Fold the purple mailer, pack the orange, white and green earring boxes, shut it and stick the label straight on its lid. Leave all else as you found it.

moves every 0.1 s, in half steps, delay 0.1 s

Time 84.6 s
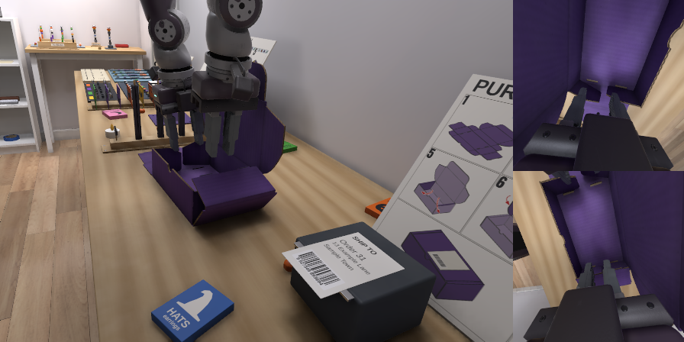C524 R487552389493599513591501542020e461438359 L467565428512599507415514449044e430447418

R516472453493584512480
R518482449493586512500
R522486446491584511500
R523490447492584509500
R526494446493584510500
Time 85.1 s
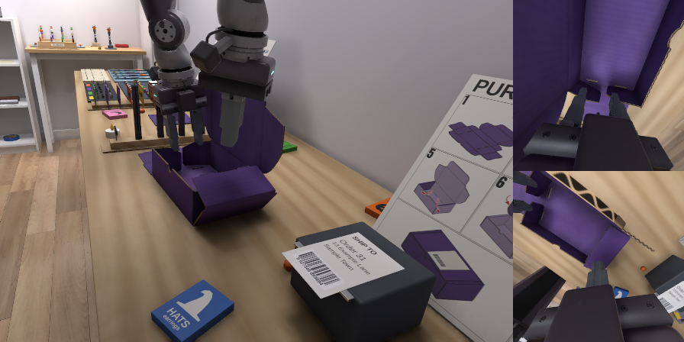C524 R492545378492599512596510476000e461432350 L467565428511599507415513449044e430447418

R528498447493584510500
R527498449493578510500
R516498468495550507500
R506498487497520503500
hold
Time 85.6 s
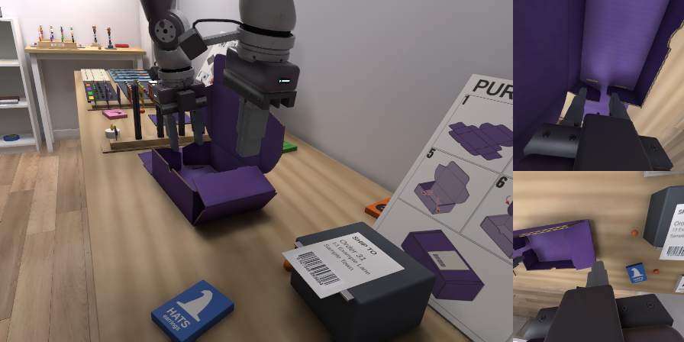C524 R499544364492599512553515417000e465432342 L467565428511599507415513449044e430447418

hold
hold
hold
R497522501519500511540 L493518501
R494542504537500521540 L489518504
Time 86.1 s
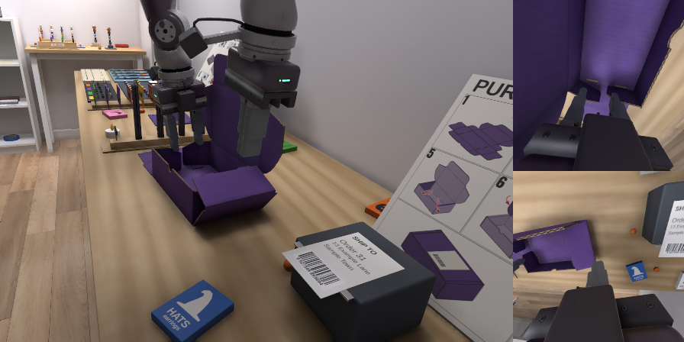C524 R499544364491599513552515416000e465432343 L467565428511599507415514449044e430447418

R496552505546500525540 L489518504
R494552508548500525536
R485560524550500526500
R475564542546500525490
R470550548530500516500
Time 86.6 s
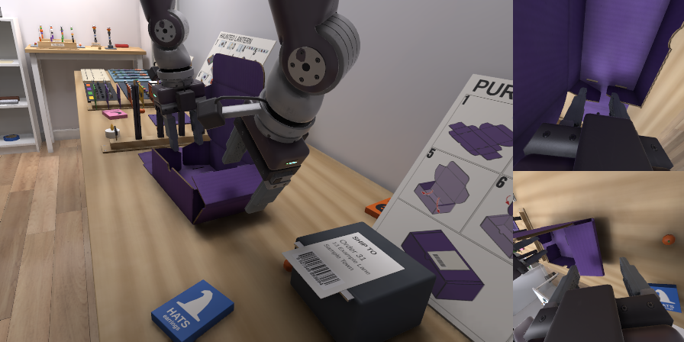C524 R497559367469581549543558431076e479449334 L467565428512599507415514449044e430446418

R471524546515500506490
R473508543
R475502537500502500497
R479500532495502496500
R483502530490500493494
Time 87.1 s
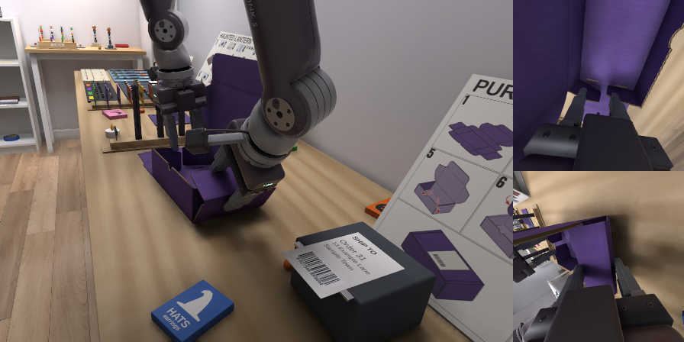C524 R491564377465575556540567437058e482459338 L467566428512599507415514449044e430446418

R485510524480500487500
R488516517469500482491
R492518508460500478500
R498518499455498474489
R502516495455498474500
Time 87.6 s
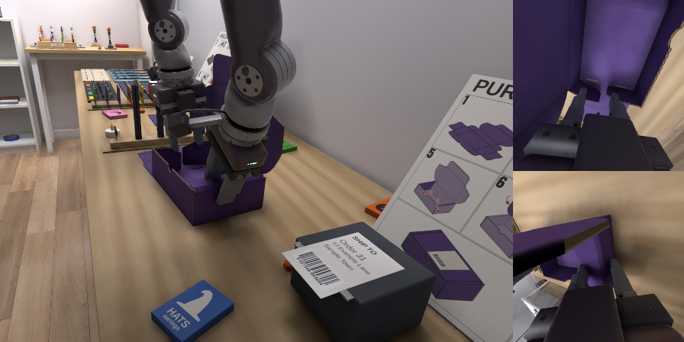C524 R488567382476589539547546425043e476453349 L467565428512599507415514448044e430447418

R502514495457500474490
R505512493460500476500
R505512493464500478496
R508522491471500481497
R509532489478500486494
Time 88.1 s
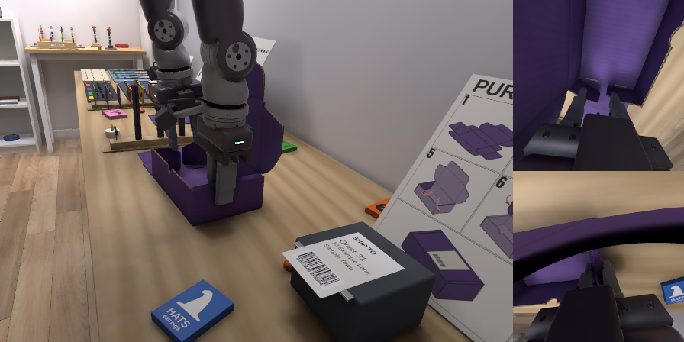C524 R489571380499600501553502415020e467450362 L467565429512599507415513448044e430447418

R505524489483500490500
R501512492483500490497
R501508492483500490500
R501508492483500490495
R501508492488500493500
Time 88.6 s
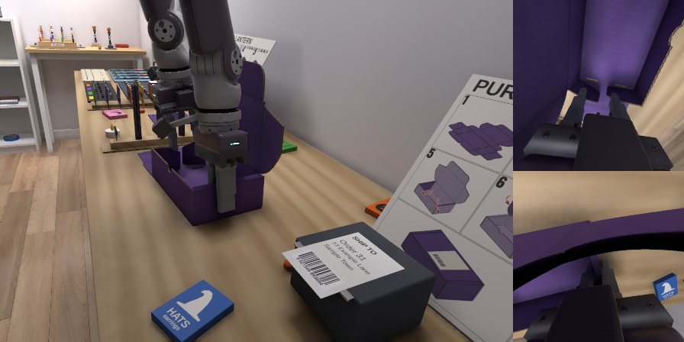C524 R490575379509599487552485416017e464454368 L467565429512599507415513448044e430447418

R501508494
R501508494493500497492
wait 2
R503502493493498497510
R504498491
R505492493490498493500
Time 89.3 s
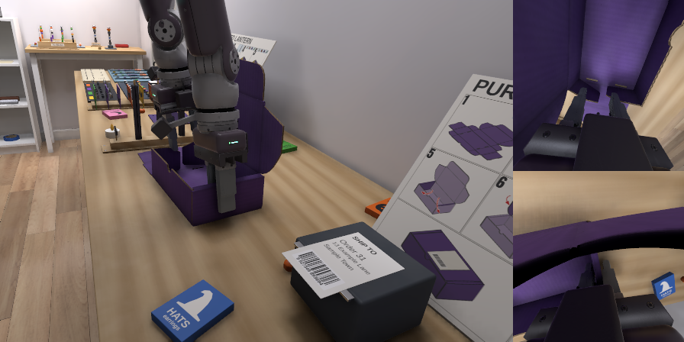C524 R490575378510598485552482417027e464455369 L467566429511599507415513449044e430447418

R505488493484496491505
R505486493483496490500
R505488493485494489507
R506488492487492490500
R505488493486490492507
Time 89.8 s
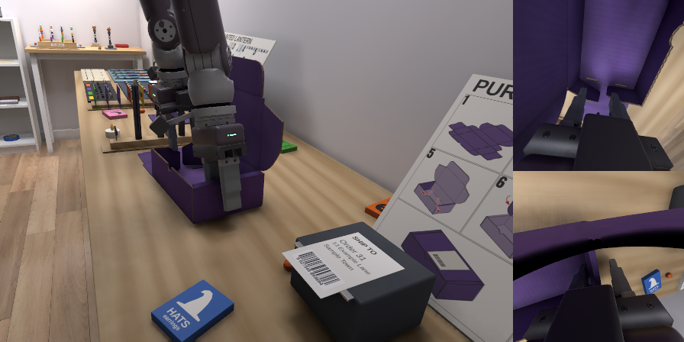C524 R491573377517595475553469421041e461455372 L466566429511599507415513449044e430446418

R505488493486490492500
R505490493487488490506
R505488493487488490500
R504488495488488493508
R506488496486478492500
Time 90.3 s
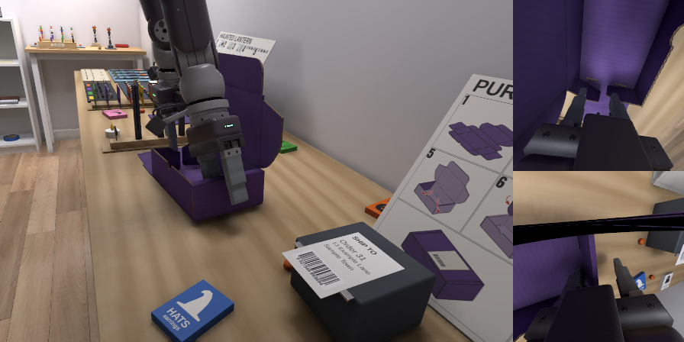C524 R493570376527591468557458429055e457455375 L466566429511599507415513449044e430446418

R509488500487468490510
R511486500487462490500 L496516498
R508486506487460490507
R506488507486456492500
R504492511489452495503
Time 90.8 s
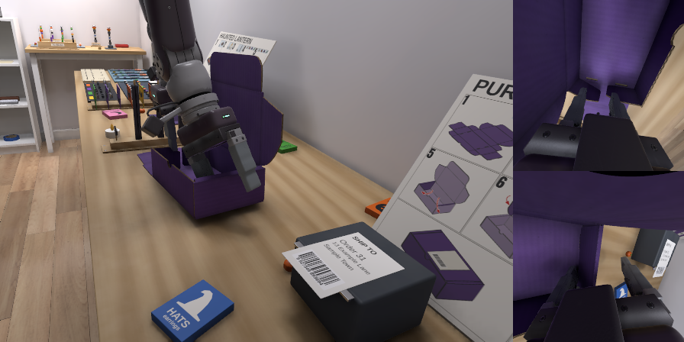C524 R495567377543584467568446450081e454454378 L466566429511599507415513449044e430447418

R504492511490450498500
R503494512490450498500
R501498512491450500500
R497502512492448503500
R493504510491448505500
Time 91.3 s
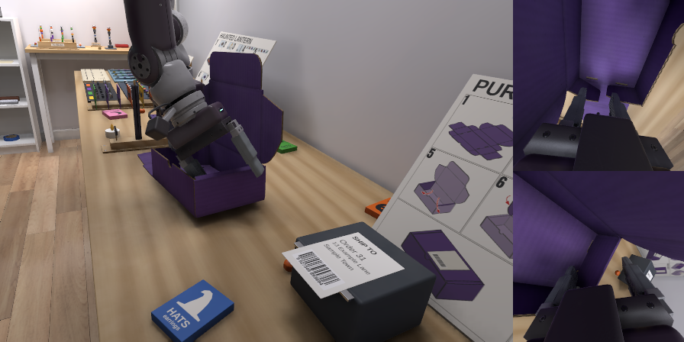C524 R496565381558580484579440491084e451452378 L466566429511599507415513449044e430447418

R493504510490450507497
R494508508493458512500
R494514504494468519500
R497514501495480522500
R498512499494490519500
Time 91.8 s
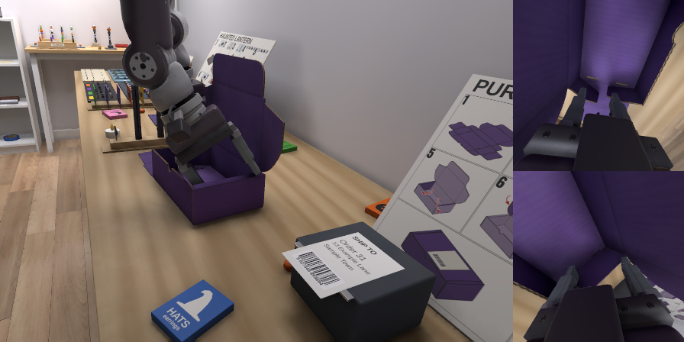C524 R494567384554584502581448526081e454451374 L467566429512599507415514449045e430447418

R498508499494496513500
R498508499497498507500
hold
hold
R498510495498494505500
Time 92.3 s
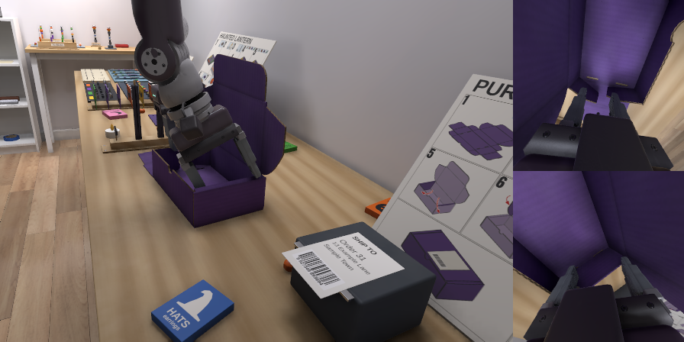C524 R494568384547588502584455531081e456450372 L467566428512599507415513449044e430447418

R497510492497490507500
hold
R498510490497494507500
R496514489494494508500
R495518487493496510500
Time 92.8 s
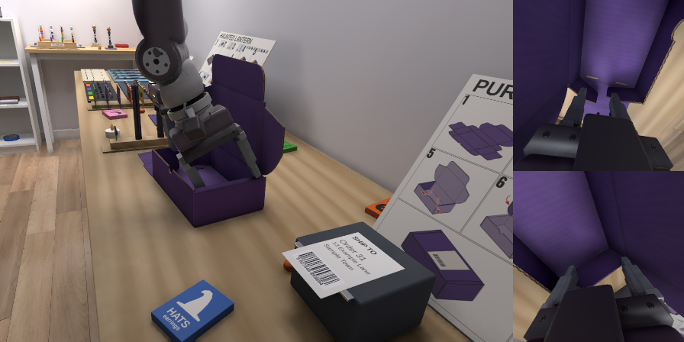C524 R494568384546589504583455533082e457449371 L466566429512599507415514449044e430447418

R493522486
R494528484
hold
hold
hold
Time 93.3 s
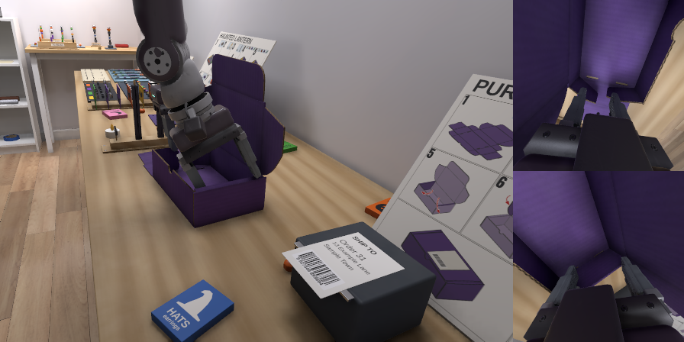C524 R494568384546589504583456533082e457449371 L466566429512599507415514449044e430447418

R494520489
R497510492
R498504495
R500500496 L496516500499498502504
R500500496495498507500 L496514500498498505500
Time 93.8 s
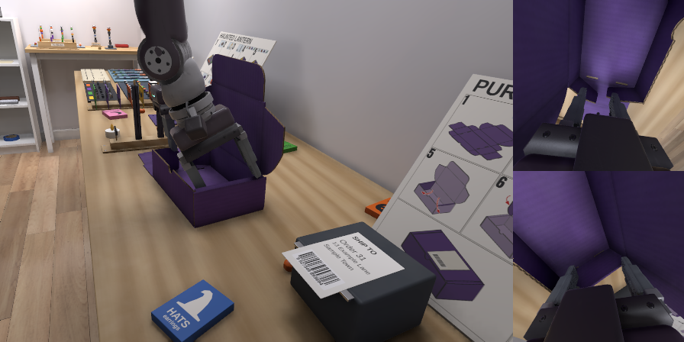C524 R494567384545589504584457534082e457449371 L466566429512599507415514449044e430447418

L494512499495496511500
L492512499493496510500
hold
hold
hold
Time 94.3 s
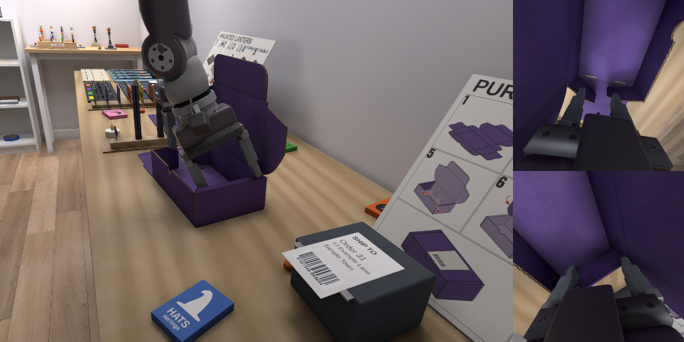C524 R494567384543590503584459535081e457448371 L466565429507600504416508447048e431447419

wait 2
R498506495497496501500
R498510495497494501500
R497514492
R498520490
R497526488
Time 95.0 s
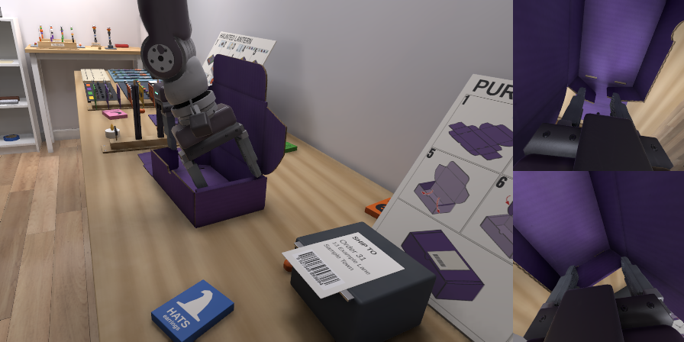C524 R494567384543590504583459537081e457449371 L466565429507600504416508447048e431447419

R496530485
R494534484498500505500
R493536482 L495514498
R493534482
R493534482
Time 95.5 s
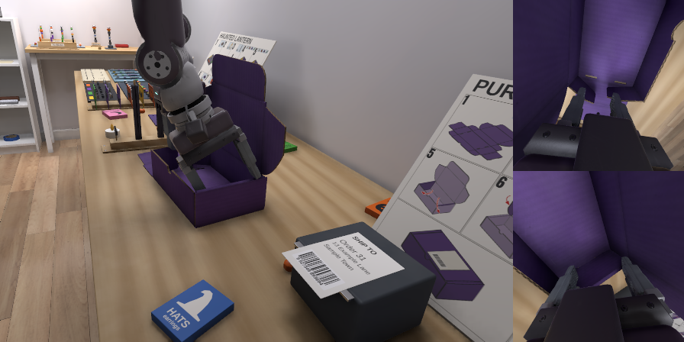C524 R494569384547588505581455537083e457450371 L466565429508600504416508447048e431447419

hold
hold
R494524484494502515500
R495516487494504515500
R498510490
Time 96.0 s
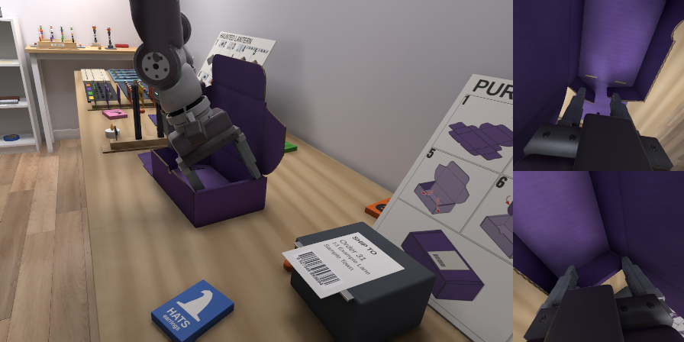C524 R494569384548588506581454537083e457451371 L466565429508600504416508447048e431447419

R499504493495506511500
R499504493
hold
hold
R496494494498504514500 L495512496
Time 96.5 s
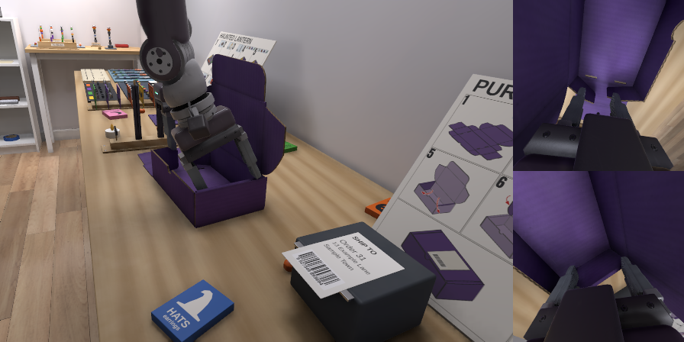C524 R494568385544590503583458536081e457449371 L466565429507600504416508447047e431447419

R495484496496508524500 L495510496
R495478502498506530489 L495508496
R490480507501500527500 L496508494499500502500
R491484505504494521500 L497508492
R493486501503490519500 L498508490
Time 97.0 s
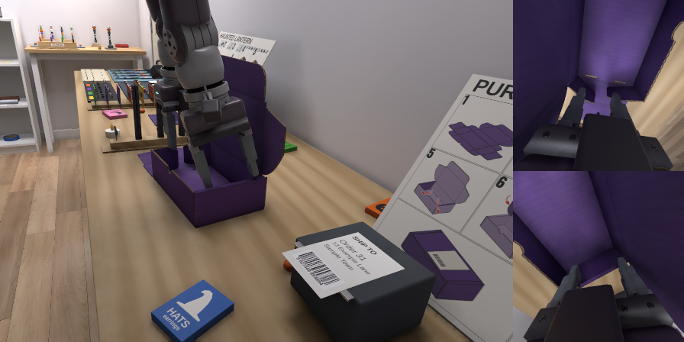C524 R493564385527596500590474534070e458444368 L466565429506600504416508446047e431447419

R493486501503490519500 L500508491
R493486501502490521500 L500508491
R488494508505486524490 L500508491
R477512523513478530500 L503508488
R470532533520476533500 L504506486
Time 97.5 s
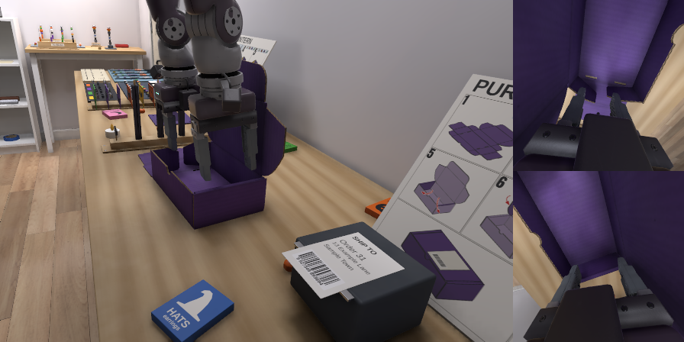C524 R491561386510599503590490543068e461442364 L467565428506600504416508446047e431447418

R478554525523484528500 L501500487
R489568510522492519500 L498488495
R493562501514498508500 L494470504
R495548498 L484460512500494500512
R495534498 L460472522497476501500
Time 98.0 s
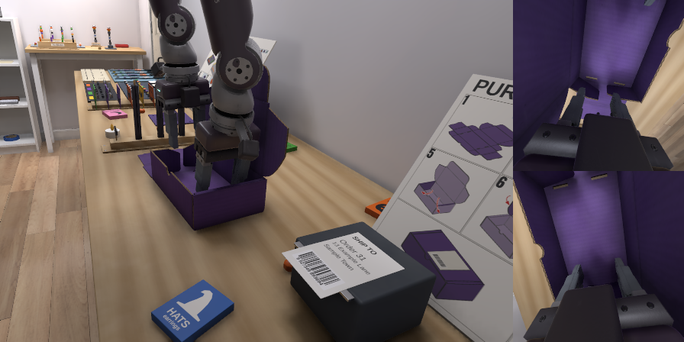C524 R488573391489598518585500553060e469455363 L468564426506600504416507447048e430444417

R496524498 L439488525496458500500
R498514499 L429498528496448500500
R498510495 L438500527495444502520
R499510482500504500500 L470502519495442502500
R501510468499510502500 L501504512497442503500
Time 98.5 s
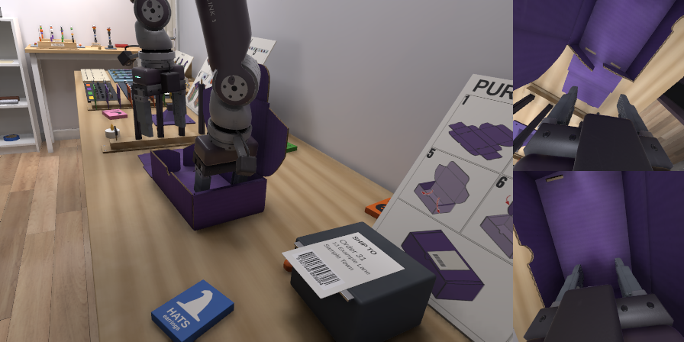C524 R487579391489597519585499552060e470459364 L453559432505600502440505420080e423438423

R503510458499512502500 L517504505497442503500
R500510454500510500500 L519504502495442502500
R500510454500510500500 L519504502495442502500
R499510458498510499500 L518504504495442502500
R499510473 L517504505495442502500
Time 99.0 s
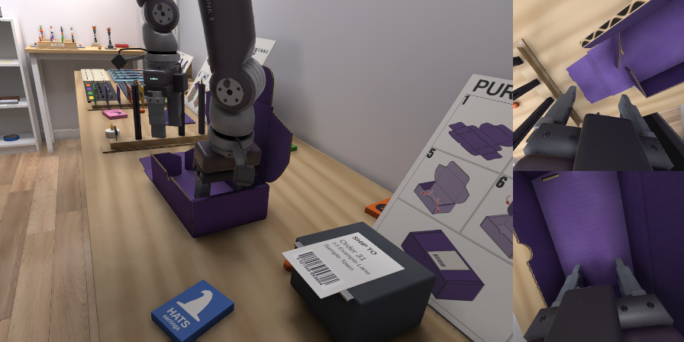C524 R489579383490597521589499545060e473458358 L456560435503600499489499401080e425441425

R498512486 L517504505495442502500
R497518492 L517504505496442500500
R497524492 L516504503496448500500
R497524492499500502500 L513502501497468501500
L505500498500488500500
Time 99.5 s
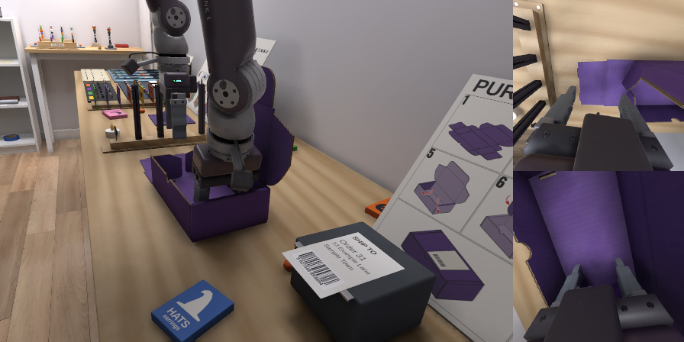C524 R489579380491597521591499542060e474457357 L460561437503600495535495407080e427444427

hold
hold
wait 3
L502498496
L502496495
hold
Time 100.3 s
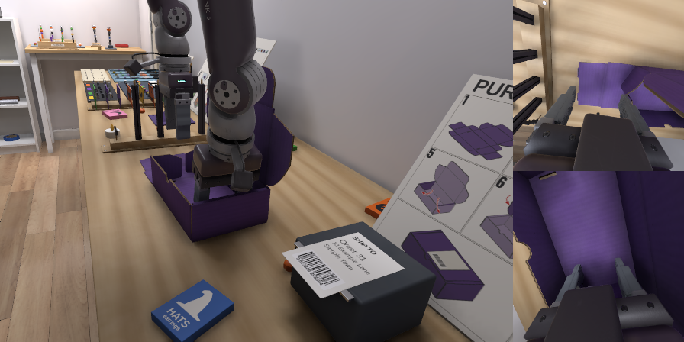C524 R489579380491597521591499542060e474458357 L460562437504600495544494411080e427444428

hold
L503502499
L502510501508496491500
L499518502520492480500
L497518501520492478500
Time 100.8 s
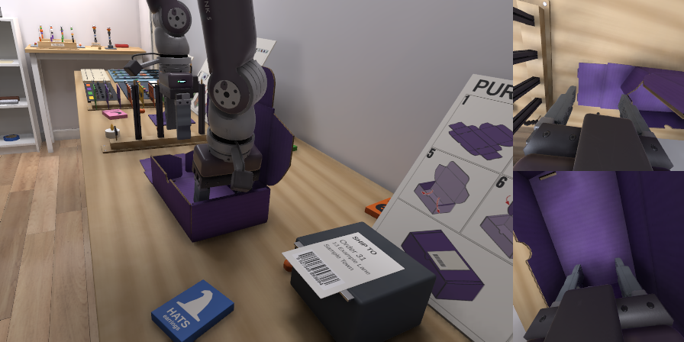C524 R489579380491597521591499542060e474458357 L461562437506600497545495411080e427444427

L503514497515492480500
L504514495512494483500
L510522491509496489500
L518530488
L527524473
